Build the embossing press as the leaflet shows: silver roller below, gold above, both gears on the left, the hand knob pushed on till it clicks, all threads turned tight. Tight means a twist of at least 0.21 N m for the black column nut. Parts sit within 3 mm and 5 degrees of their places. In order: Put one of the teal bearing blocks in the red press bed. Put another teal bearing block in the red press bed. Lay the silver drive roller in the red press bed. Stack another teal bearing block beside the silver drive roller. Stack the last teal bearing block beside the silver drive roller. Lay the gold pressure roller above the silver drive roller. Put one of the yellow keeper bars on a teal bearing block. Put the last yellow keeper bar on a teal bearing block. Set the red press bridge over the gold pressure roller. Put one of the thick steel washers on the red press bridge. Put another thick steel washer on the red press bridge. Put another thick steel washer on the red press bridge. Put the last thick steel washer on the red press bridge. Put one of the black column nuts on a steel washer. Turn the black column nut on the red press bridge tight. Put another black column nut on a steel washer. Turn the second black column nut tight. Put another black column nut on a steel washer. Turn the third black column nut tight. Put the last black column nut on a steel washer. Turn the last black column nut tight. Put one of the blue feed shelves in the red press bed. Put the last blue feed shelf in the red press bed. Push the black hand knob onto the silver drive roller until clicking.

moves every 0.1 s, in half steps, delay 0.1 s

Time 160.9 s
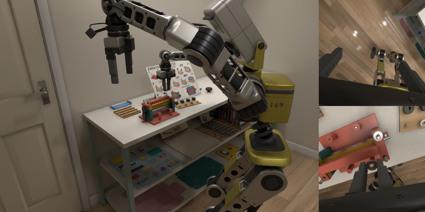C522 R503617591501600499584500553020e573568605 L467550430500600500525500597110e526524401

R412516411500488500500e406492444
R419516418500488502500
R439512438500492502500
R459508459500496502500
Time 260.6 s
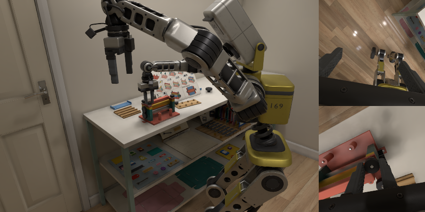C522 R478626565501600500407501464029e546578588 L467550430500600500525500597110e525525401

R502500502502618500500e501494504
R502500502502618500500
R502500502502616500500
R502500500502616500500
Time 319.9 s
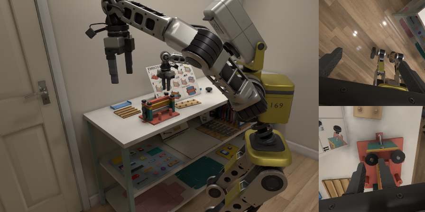C522 R505619605500600500573500432026e576578607 L467550430500600500525500597110e525525401

hold
hold
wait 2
B504500504
B514500516
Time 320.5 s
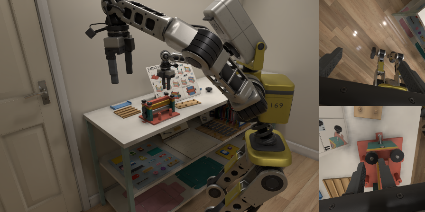C522 R505618605500600500573500432026e576578607 L467550430500600500525500597110e525525401

B528501532
R494502497 L494504497 B542502546
B552502556
R496502498500498500500 L498502498 B556503562
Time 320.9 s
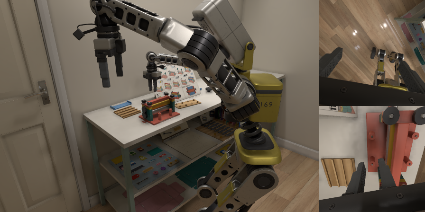C522 R478618596499600500581500441026e553578606 L459550419500600500514500599110e521525397

B556503563
B552503559
B544502550
B532502536
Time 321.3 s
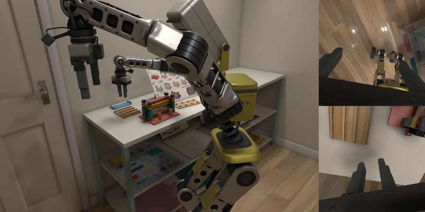C522 R433619576500600499591500458026e506578600 L449550398500600500495500600110e514525387

B518501520
R504498502 L504496502
R505498505 L501496504
hold
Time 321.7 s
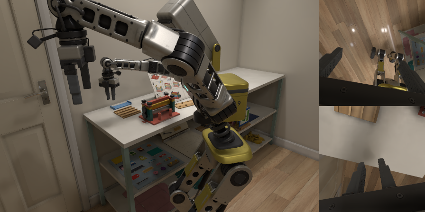C522 R422618568500600500593500462026e488578594 L446550392500600500490500599110e512525384

R500500500500502500500
hold
R500500500500500500500
R500500500
hold
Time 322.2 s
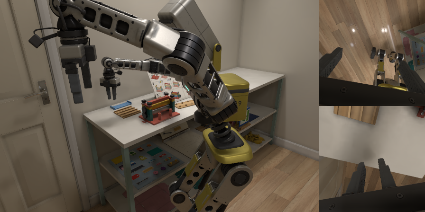C522 R423618569499600499592500462026e489578595 L447550392500600500490500599110e512525384

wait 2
R505504521502494500500
R510508548504486499500
R514514580508474497500
R519518605513462496500
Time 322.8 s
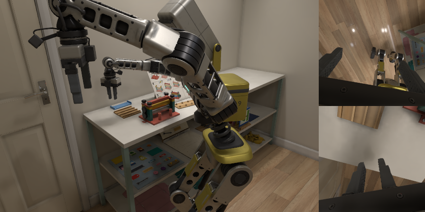C522 R424619574500600501594501466026e491578596 L447550392500600500490500599110e512525384

R523522622517452496500
R523522628518444498500
R523522628520440500500
R521520627522440503500
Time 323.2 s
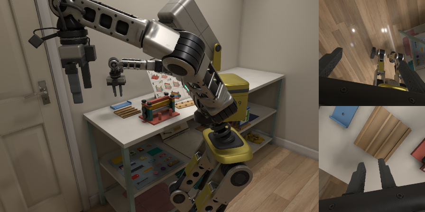C522 R427623596500599511600500495026e499579602 L447550392500600500490500599110e512525384

R519520627520440504500
R519520625519442506500
R517520621517448508500
R517518611513456508500
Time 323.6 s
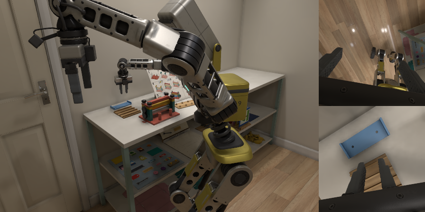C522 R432628628488596525590500544026e510579607 L446550392500600500490500599110e512525384

R512514584509468507500
R507510555505480505500
R503504529
R501500508502498502500
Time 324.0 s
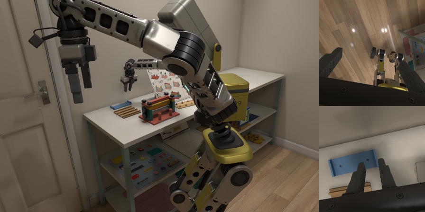C522 R435631646478594527576499564026e515578608 L447550392500600500490500599110e512525384

hold
R500500500500500500500
hold
hold
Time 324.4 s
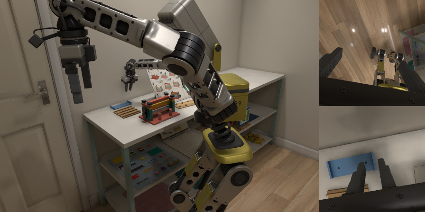C522 R435632648476593527575499566026e516578608 L447550392500600500490500599110e512525384

hold
hold
R500518498
R500538498
R500560498
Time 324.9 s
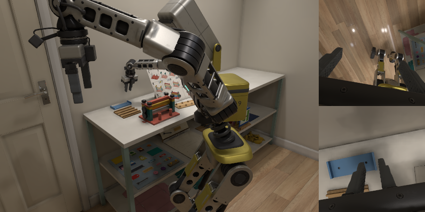C522 R435633648476593527575500566026e516579608 L447550392500600500490500599110e512525384

R500572498498502502500
R502570498
R502558500
R500544500
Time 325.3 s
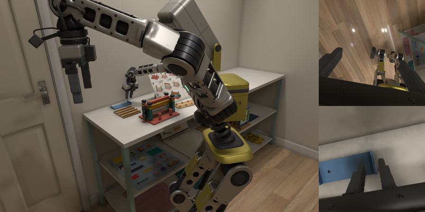C522 R435646648476593526575501566026e514581608 L446550392500600500490500599110e512525384

R500530500
R500516498
hold
R500500500
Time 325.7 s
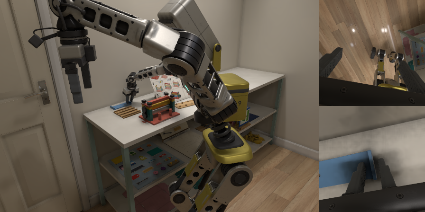C522 R435655647476593526576501566026e513583607 L447550392500600500490500599110e512525384

R500500500500500498474
hold
hold
hold
